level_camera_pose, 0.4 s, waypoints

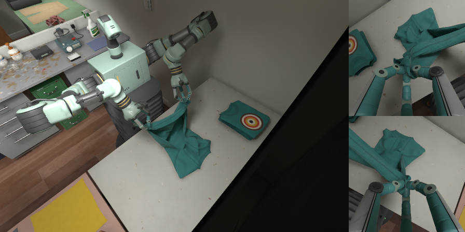R -174 712 498, 48 84 -26, -65 15 -74, 0, tips 0 -13 143, 4 2 143, -5 1 142. L 16 718 667, 23 84 -50, -78 -15 -61, 1, tips 0 12 144, 5 -5 141, -5 -4 141. Base. Camera 901, -4 78 62, 100 6 0
R456678374548584474435515426000t500500500i500500500m500500500 L504680417523584450422485439001t500500500i500500500m500500500 B500500500

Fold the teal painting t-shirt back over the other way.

R457678374548584474435515426027t500522486i472484473m529486474 L504679416523584450422485439022t500477485i477516478m526515477
